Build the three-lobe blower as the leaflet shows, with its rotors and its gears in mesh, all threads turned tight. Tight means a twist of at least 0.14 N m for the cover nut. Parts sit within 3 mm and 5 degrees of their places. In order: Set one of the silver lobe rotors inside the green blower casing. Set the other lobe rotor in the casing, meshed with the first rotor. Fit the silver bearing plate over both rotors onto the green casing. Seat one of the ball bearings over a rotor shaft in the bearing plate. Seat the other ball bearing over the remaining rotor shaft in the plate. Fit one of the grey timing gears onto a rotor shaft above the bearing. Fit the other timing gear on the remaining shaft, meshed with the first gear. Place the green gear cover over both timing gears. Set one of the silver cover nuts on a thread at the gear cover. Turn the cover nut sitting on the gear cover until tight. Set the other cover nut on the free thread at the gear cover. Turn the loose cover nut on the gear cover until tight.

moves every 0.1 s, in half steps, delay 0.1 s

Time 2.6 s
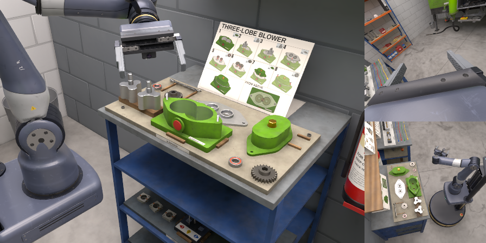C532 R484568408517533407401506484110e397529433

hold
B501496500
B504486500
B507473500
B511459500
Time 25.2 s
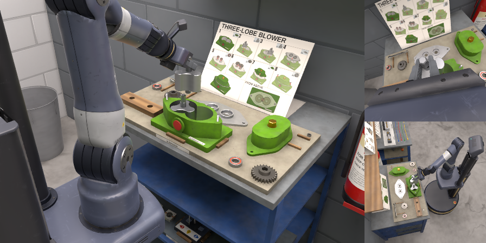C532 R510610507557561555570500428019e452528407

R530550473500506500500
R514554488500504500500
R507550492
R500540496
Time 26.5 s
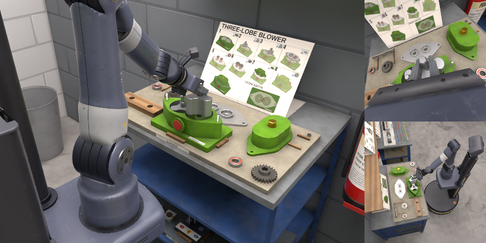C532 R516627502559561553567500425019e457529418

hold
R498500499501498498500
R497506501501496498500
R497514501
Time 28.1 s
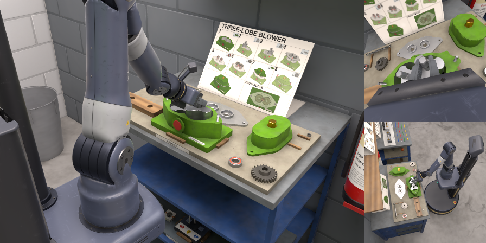C532 R515639502559560554568500427019e463531431

R497518498
R499516497
R499506497
hold
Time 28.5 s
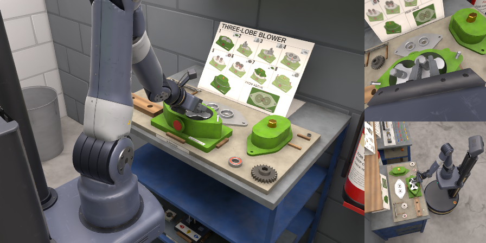C532 R515644502559560554568500427019e465532435

hold
R498500499502498501515
hold
hold
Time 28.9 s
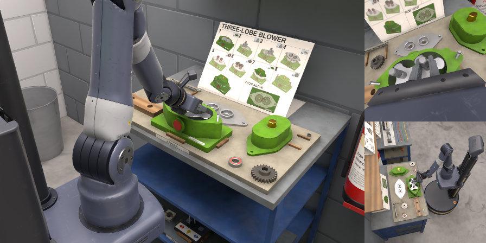C532 R515643502559560554568500427023e465532435

hold
hold
hold
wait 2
R501488498
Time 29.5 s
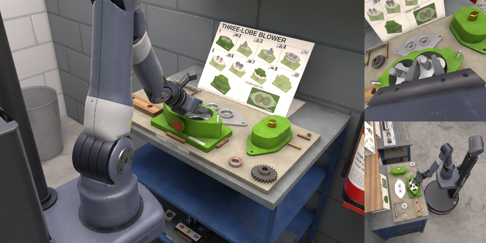C532 R515644502558560555568500427034e465532435

R504474498497502501524
R510458503496502502500
R516454512494502506500
R528474524492502509500
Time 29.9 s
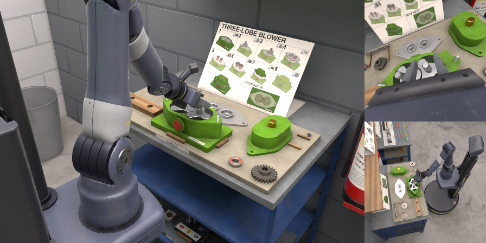C532 R516637503558562553568500426048e463531430

R534500532490502513500
R538516534488502512500
R537516536488502512500
R538516534489502514500
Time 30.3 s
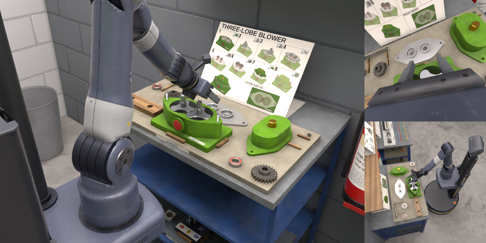C532 R525638511552572546566500425058e467532434

R538516534489502514500
R540516535489502514500
R546524544485502517500
R553534552483502520500
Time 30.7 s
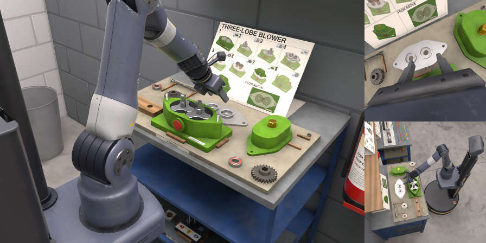C532 R533641519546580540565501424058e472536440

R543550544487500518500
R526560527491500511500
R513552510
R503534502
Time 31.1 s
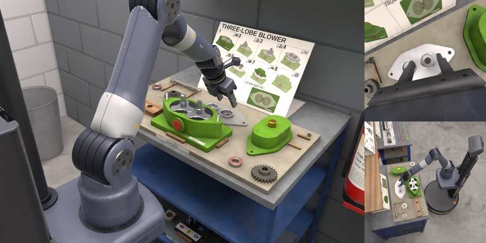C532 R541654527537588531564501423058e483546455

R499514497
R499504497500500500500
hold
hold
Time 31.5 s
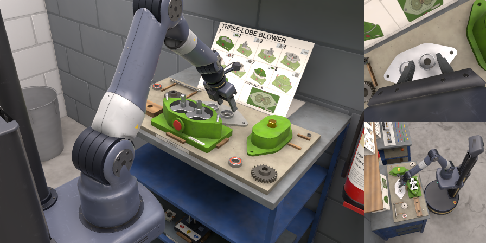C532 R541656527537588531564501423058e484547456

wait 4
R500506500
R500516500
R502524501501502498500
R501526498
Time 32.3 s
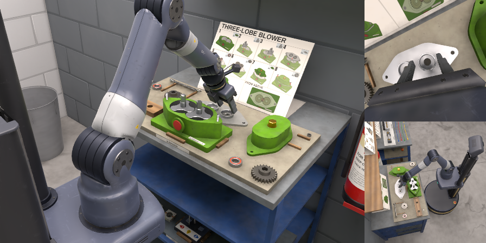C532 R541659528537587531564501423058e485549458

R501522498
R501516498
R499508497
hold
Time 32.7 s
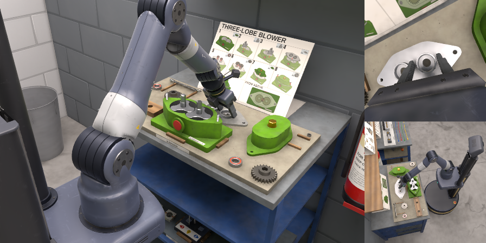C532 R541663528538587531563501423058e486551459

hold
R501498498500500500460
R501498498500500500460
R499498497500500500460
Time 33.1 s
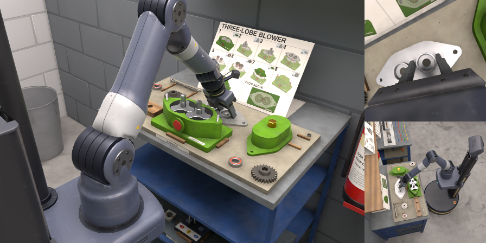C532 R541663527538587531563500423052e486551460

R498498499500500500490
R498498499500500500490
R498498499500500500490
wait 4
R499486497
R499470497
R498442496
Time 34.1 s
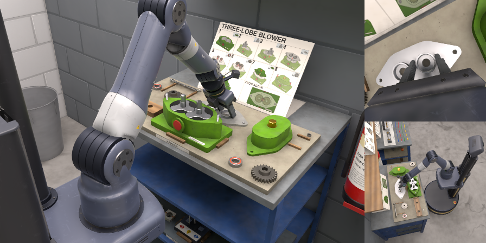C532 R541663527538587531563500423051e486550459

R492418490
R482404480
R472404472502498501500
R462412461
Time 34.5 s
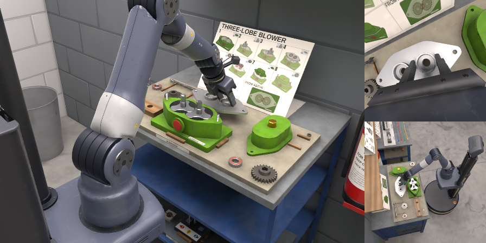C532 R539645525538587531564500423051e478541448

R451420450
R441434439502498501500
R437444434
R435448433500498500500
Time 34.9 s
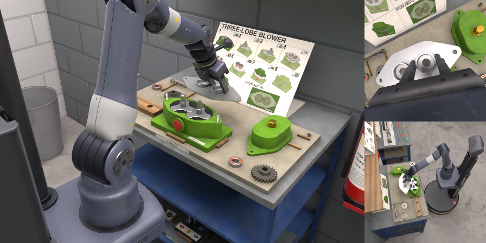C532 R528630514537587532565501424051e467532432

R437458434500496500500
R447486445
R461518460501498503500
R480532479
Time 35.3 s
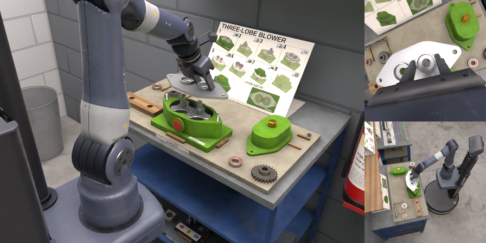C532 R517624503537587533567500425051e459529420

R493526491
R498514499
hold
hold
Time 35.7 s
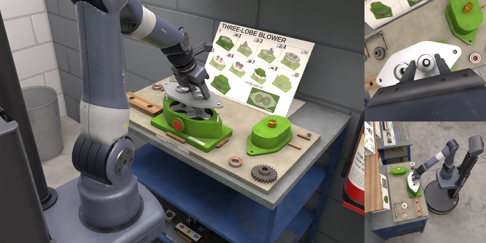C532 R514630501536588533567500426051e459529420

hold
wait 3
R500496500
hold
hold
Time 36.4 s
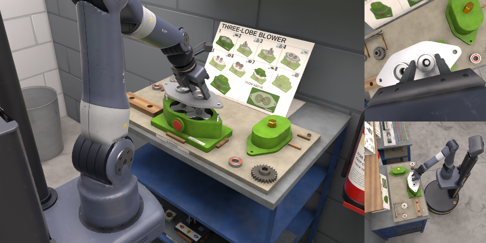C532 R514629501536587533567501426051e459529420

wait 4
R499504497
R499510497
R499516497
R499518497
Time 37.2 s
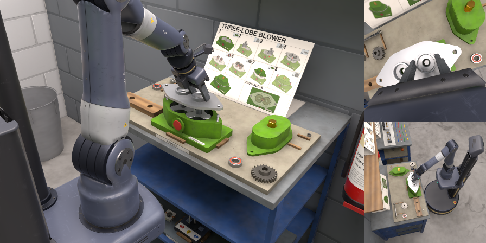C532 R514631501536587533567501426051e460529421

R498518499
R498518499
R499516497
R501512498
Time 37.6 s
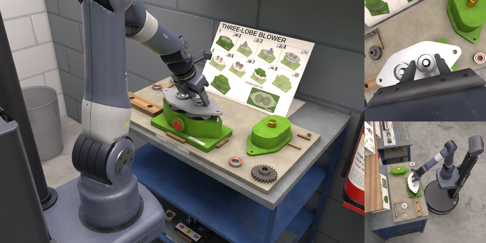C532 R514636501536587533567501426051e461530424

hold
hold
R498496499
hold
hold
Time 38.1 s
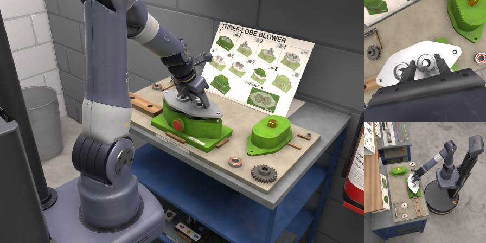C532 R514638501536588533567500425051e462530425

R499502497
R499508497
R499514497
R498516499
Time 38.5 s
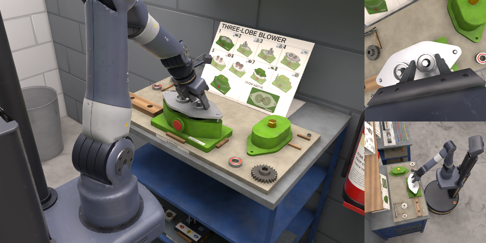C532 R514639501536587533567501426051e463530426

R498516499
R499512497
hold
R498498499
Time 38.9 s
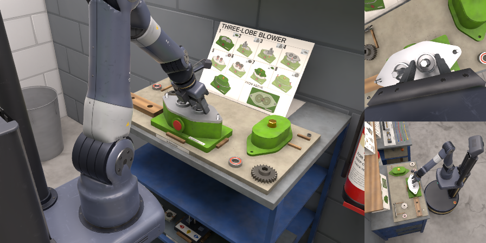C532 R514643501536587533567500425051e464531429

hold
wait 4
R497498498
hold
hold
